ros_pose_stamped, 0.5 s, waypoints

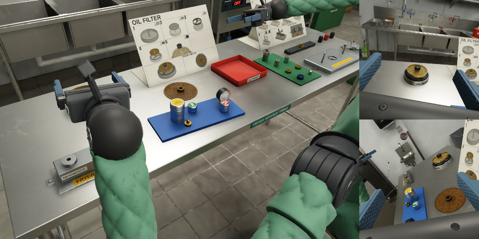R 657 -127 280, 27 96 -7, 91 -28 -31, 110. L 510 612 351, 96 -26 -7, -27 -96 -9, 110. Base. Camera 4 814 657, 56 -53 -63, -68 -73 1
right_pose: {position: {x: 0.6566, y: -0.1269, z: 0.2801}, orientation: {x: -0.647, y: -0.343, z: -0.472, w: 0.491}}
right_gripper: {position: 0.1100}
left_pose: {position: {x: 0.5104, y: 0.6125, z: 0.3505}, orientation: {x: 0.720, y: -0.129, z: 0.679, w: 0.062}}
left_gripper: {position: 0.1100}
base: {forward: 0.0000, left: 0.0000, turn_left: 0.000}

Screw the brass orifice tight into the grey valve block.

right_pose: {position: {x: 0.6560, y: -0.1279, z: 0.2804}, orientation: {x: -0.647, y: -0.342, z: -0.472, w: 0.491}}
left_pose: {position: {x: 0.5098, y: 0.6115, z: 0.3515}, orientation: {x: 0.720, y: -0.130, z: 0.679, w: 0.060}}
base: {forward: -0.0208, left: -0.1423, turn_left: 0.108}
